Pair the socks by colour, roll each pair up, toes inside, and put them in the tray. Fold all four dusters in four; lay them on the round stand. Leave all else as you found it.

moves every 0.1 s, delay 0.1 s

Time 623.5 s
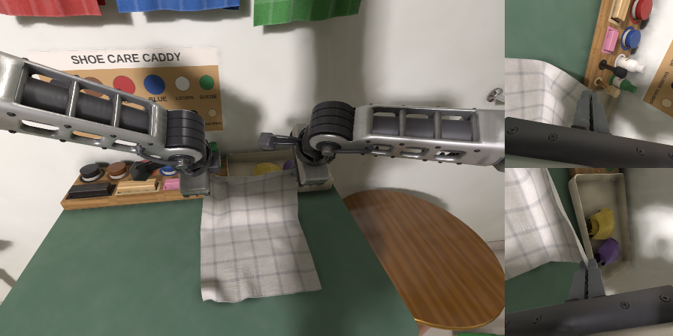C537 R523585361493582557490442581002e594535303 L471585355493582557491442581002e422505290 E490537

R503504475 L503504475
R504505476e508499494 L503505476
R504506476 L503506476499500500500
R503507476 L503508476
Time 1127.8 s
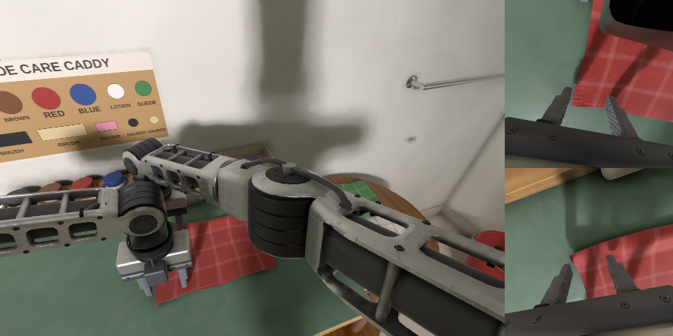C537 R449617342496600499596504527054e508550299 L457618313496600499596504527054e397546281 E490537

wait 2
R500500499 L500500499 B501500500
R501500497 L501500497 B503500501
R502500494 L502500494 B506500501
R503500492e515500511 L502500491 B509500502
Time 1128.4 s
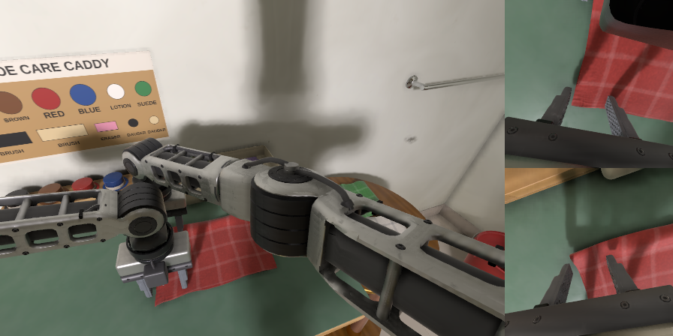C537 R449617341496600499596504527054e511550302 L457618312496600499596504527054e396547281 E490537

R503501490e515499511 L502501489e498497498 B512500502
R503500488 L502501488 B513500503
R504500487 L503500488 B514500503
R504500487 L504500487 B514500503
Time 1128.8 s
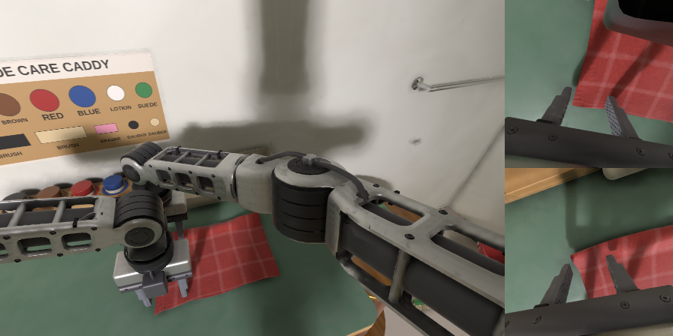C537 R450616336496600499596504527054e517550306 L458618307496600500596504527054e395546281 E490537

R504501488 L504500488499501500500 B513500503
R504500490499501500500 L503500490 B511500502
R504500492 L503500491 B509500502
R503500494 L502500494 B507500501
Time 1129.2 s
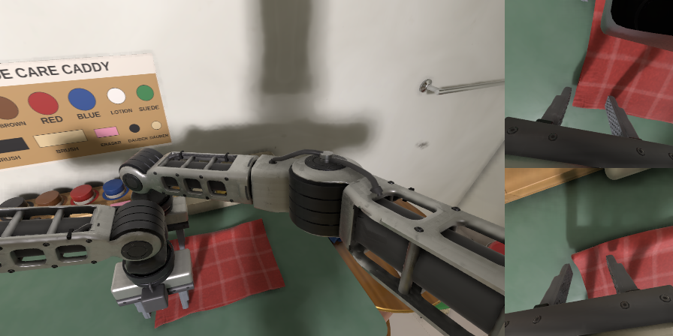C537 R452616332495600499597505526054e522551308 L460618302496600499597504526054e395546280 E490537

hold
R501500500 L501500500500501500500
hold
R501500500 L501500500
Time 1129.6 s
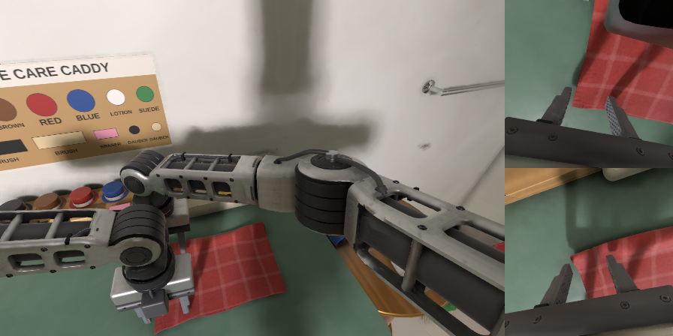C537 R453616331496600499597505526054e523551308 L460618301496600499597504525054e396547280 E490537

hold
hold
hold
R500501500
R499502500
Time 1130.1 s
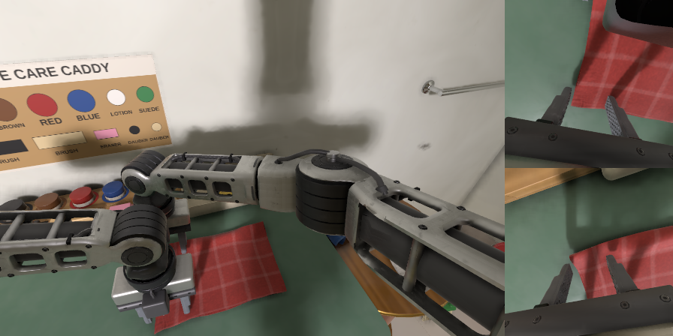C537 R453616331496600499597505526054e523551308 L460618301496600499597504525054e396547280 E490537

R499504500 L500501500
R499505499 L500502500
R499505500 L500502500
R499505500 L500503500
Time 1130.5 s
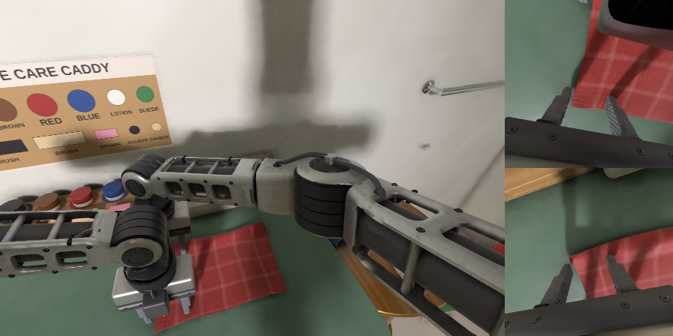C537 R452619330496600499597505526054e522552307 L460619301496600499597504525054e396547280 E490537

R500505500500501499500 L500504500
R500505500 L500504500
R500504500500500500500 L500504499
R500505500 L500505499
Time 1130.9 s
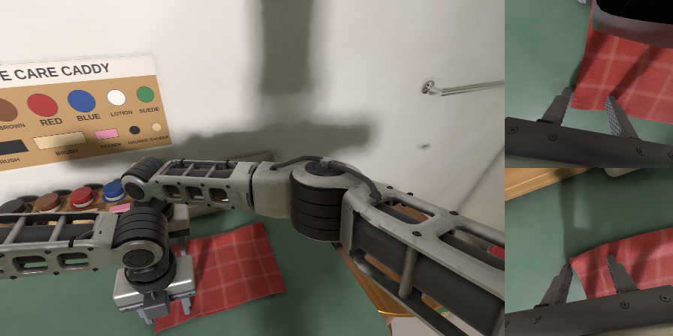C537 R452620331497600499597504525054e521553307 L460619301496600499597504525054e396547280 E490537

hold
hold
hold
hold
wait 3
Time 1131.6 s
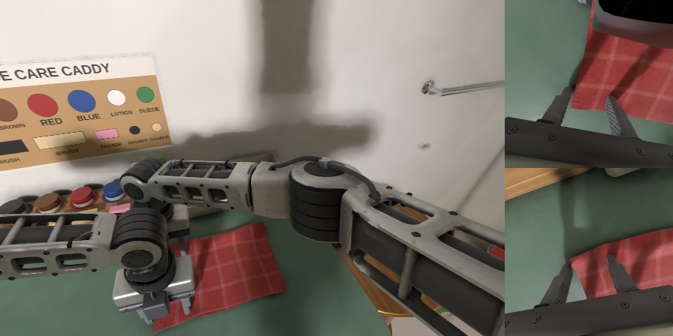C537 R452620331497600499597503525054e521553307 L460620301497600500597503525054e395548280 E490537

R499505499500500501497 L499505499499500501497
L498506499
R497505499499500501497 L496505499499500501497
L495505498
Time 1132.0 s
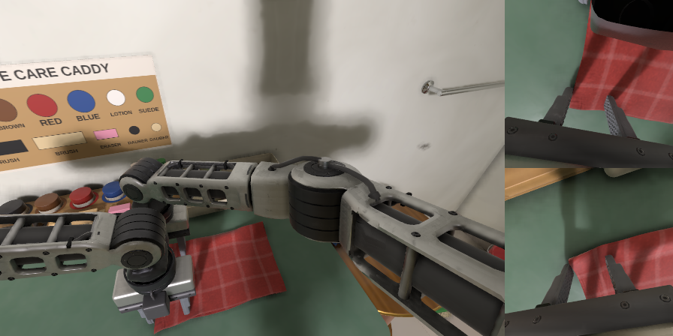C537 R452620331498600500597502525049e520552307 L460620301497600500597503525048e395548280 E490537

R496505498499500502497 L495505498499499502497
R495505498 L495505498
R495505498499500502497 L495505498499500502497
R495505498 L494505498
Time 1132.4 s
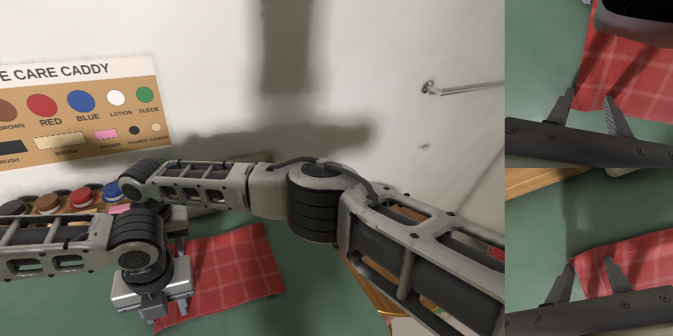C537 R452620331498600500597502525044e519552306 L460620301497600500597502525043e394548279 E490537

R495505498499500502497 L494505498499500502497
R495505498 L494505498
R495505498500500502497 L494505498499500502497
R495505498 L494505498
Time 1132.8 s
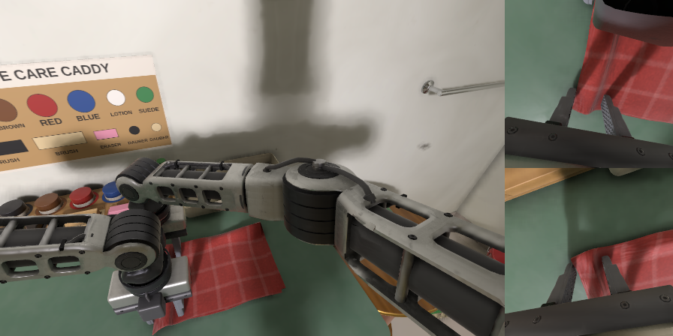C537 R451620331498600500597502525039e518552306 L459620301497600500597502525038e394547279 E490537

R495505498499499502497 L494505498499500502497
R495505498
R495505498499500502497 L494505498499499502497
R495505498
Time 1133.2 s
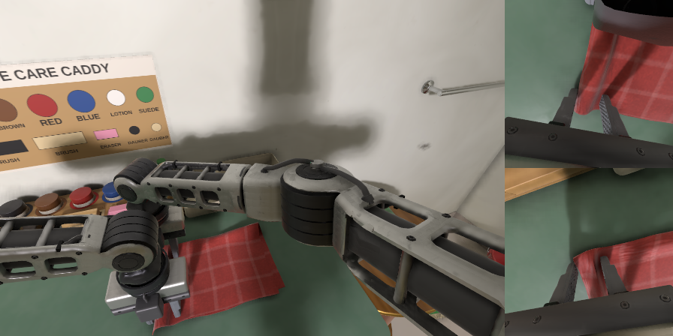C537 R450620330497600500597503525034e518552305 L458620301497600500597503525033e393547278 E490537

R495505498499500501497 L494505498499500501497
R495505498
R495505498499500502497 L494505498499500502497
R496505498
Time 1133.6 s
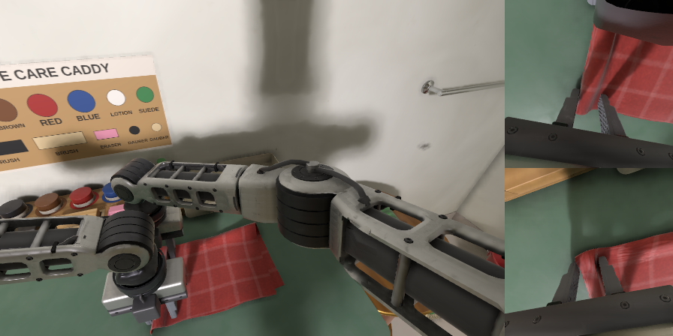C537 R449620330498600499597502525029e516552305 L457620301498600500597502525028e392547277 E490537

R496505498500500501497 L494505498499500502497
R495505498
R495505498499499502497 L494505498499500501497
R495505497499499502500 L494505498
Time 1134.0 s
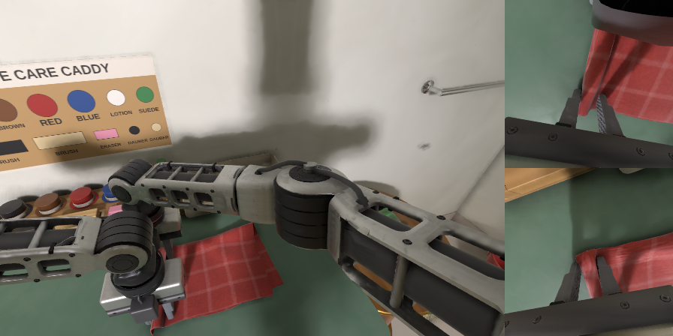C537 R448620330498600500597502525025e516552304 L456620300497600500597502525023e392547277 E490537

R495505497499500501497 L494505498499499502497
R495505498
R495505498499500502497 L495505498499500502497
R495505498 L494505498
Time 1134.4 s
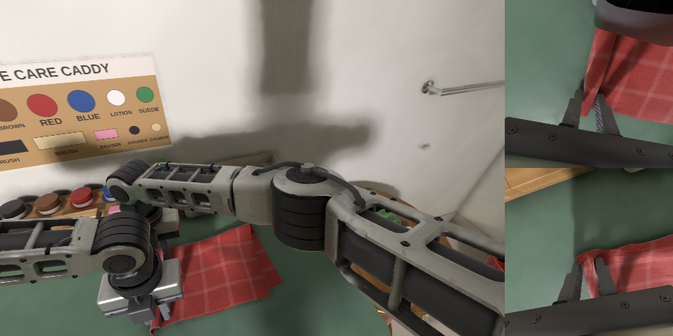C537 R447620330498600499597502525020e514552304 L456620300497600500597503525018e391547276 E490537

R496505498500500501497 L495505498499500501497
hold
R497505498499499501497 L497505499499500501497
hold
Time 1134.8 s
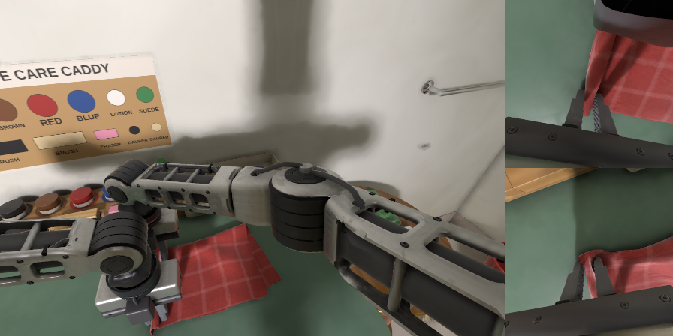C537 R447620330498600500597502525016e514552303 L455620300498600500597502525014e391547276 E490537

R497505499499500502497 L496505499499500502497
hold
R498505499500500501497 L497505499499499501497
hold
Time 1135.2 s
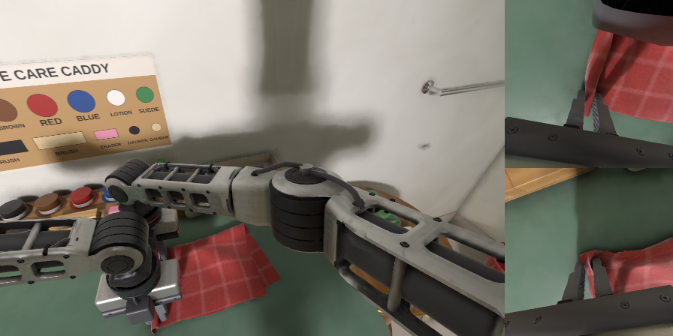C537 R447620330497600499597503525013e514552303 L455620300497600500597503525013e391547276 E490537

R498505499499500501497 L497505499499500501497
hold
R498505499499499501497
R498505499500499501500
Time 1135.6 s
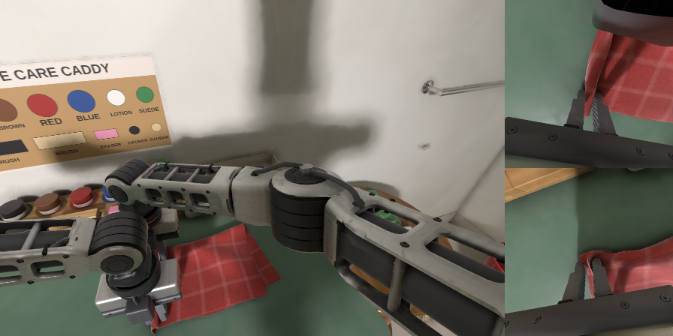C537 R447620330497600499597503525013e514552303 L455620300498600500597502525013e391547276 E490537

hold
hold
R498505499499500501493
R498505499499500501493
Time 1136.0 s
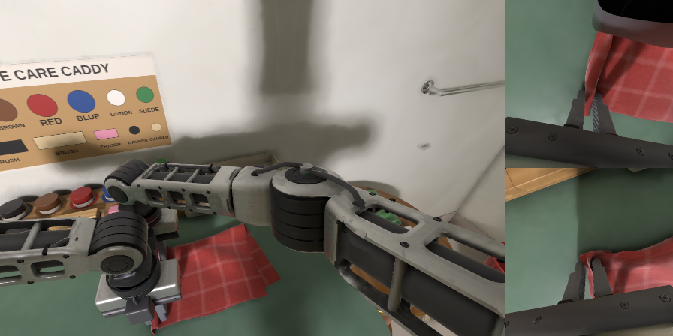C537 R447620330497600499597503525011e514552303 L455620300498600500597502525013e391547276 E490537

R498505499499500501495
R498505499500500501495
R498505499500500501495
hold
hold
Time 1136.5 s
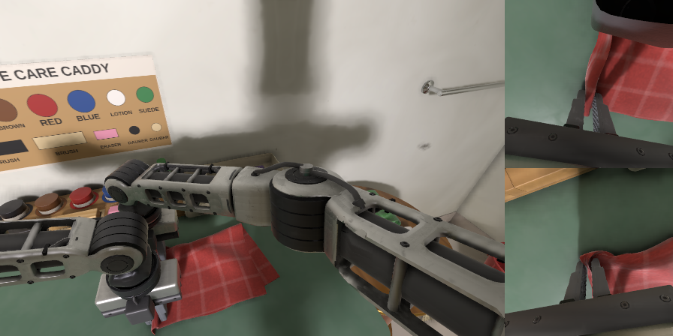C537 R447620329497600500597503525010e514552303 L455620300498600500597502525013e391547276 E490537

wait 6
L499501501500500500500
hold
hold
L500501500
hold
hold
hold
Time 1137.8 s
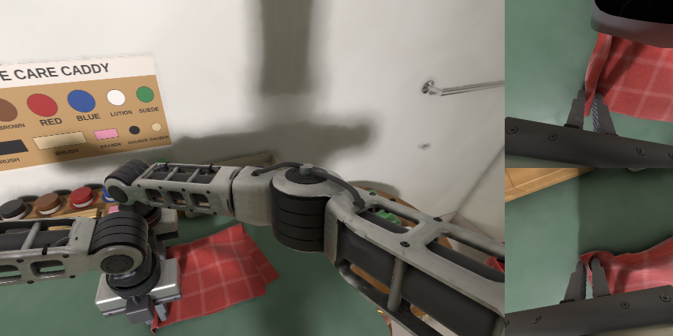C537 R447620329497600500597503525010e514552303 L455620300497600500597502525013e391547276 E490537

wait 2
R502502500 L499501501500500500540
R505500500 L499501500500500500540
R509499502 L500503499499500501523
R511499503 L500506499499499501500
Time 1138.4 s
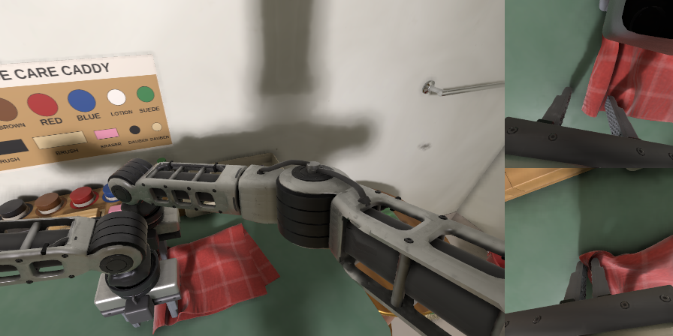C537 R448619329496600499597504525010e517553304 L455619300497600500597502525053e391547276 E490537

R510500503 L502506499499499501500
R508501503 L504506499
R507501502 L505506500
R506501502 L506506500
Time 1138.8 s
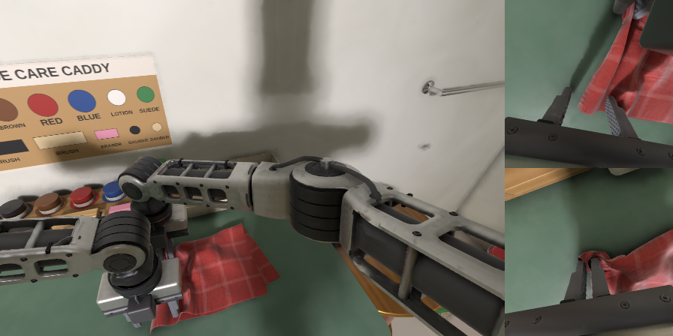C537 R452619330496600499597504525009e521553307 L456620300497600500597503526053e392547276 E490537

R506501502 L506506501
R506501502 L506506501
R506501503 L506506501
R506501503 L506506501
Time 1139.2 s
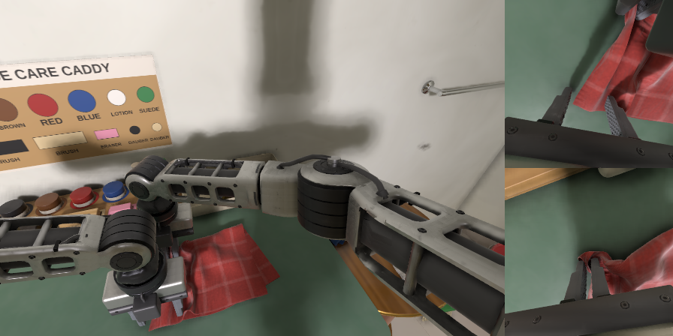C537 R454619331496600499597504525009e524553308 L457620301497600499597503526053e393548278 E490537

R506501502 L506506500
R505501502 L505506500
R504501502 L504506500
R502501501
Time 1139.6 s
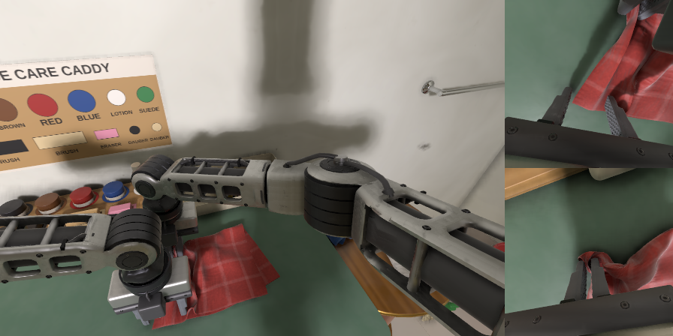C537 R456619332496600499597504525009e526553309 L459620301497600500597503526053e394548279 E490537

hold
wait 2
L501507499500500499500
L500507499500500498500
L500507499500500497500
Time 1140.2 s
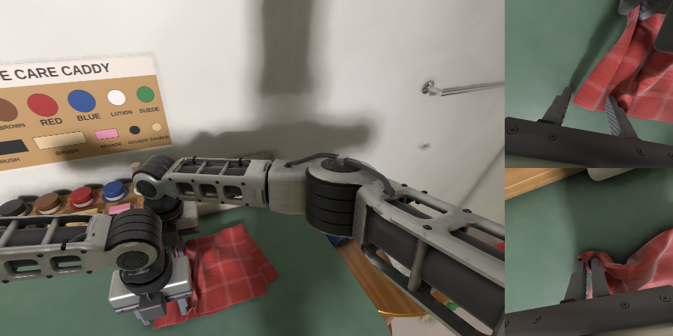C537 R457619332496600499597504525009e526553309 L459620301498600500597502526053e394548278 E490537

L499506499500500497500
L499506499500501498500
L498506499500501498500
L498506499500500499500
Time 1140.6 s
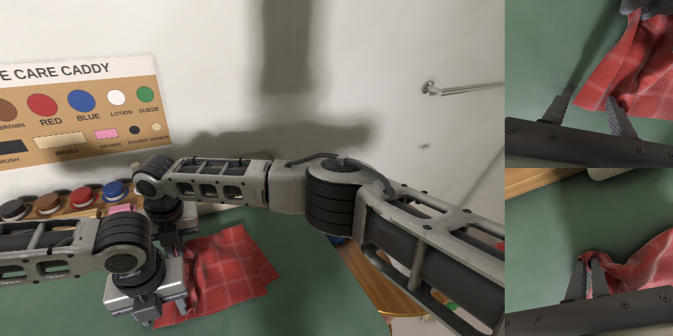C537 R457619332496600499597504525009e526553309 L459620301503600501597497525054e391548276 E490537

hold
hold
hold
hold
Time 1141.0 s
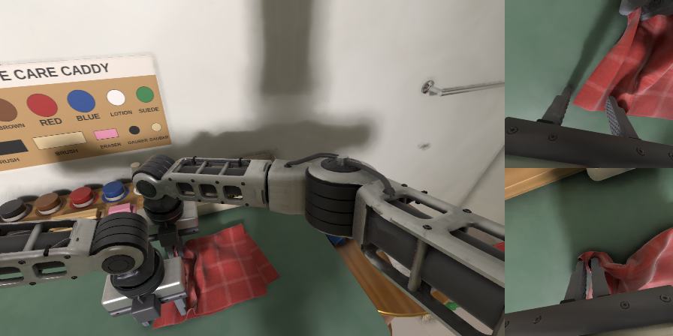C537 R456619332496600499597504525009e526553309 L459620301504600501597496525053e391549275 E490537

L499506499500500499497
L500506499
L501506499
L503506500500500499497
hold
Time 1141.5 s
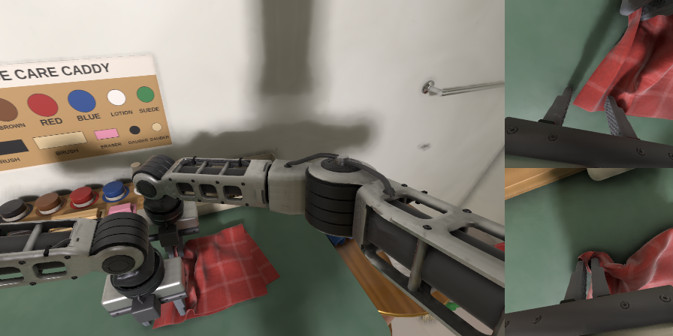C537 R457619332496600499597504525009e526553309 L459620301504600501597496525049e391549275 E490537

L504506500500500498497
hold
L505506500500500498497
L506506501
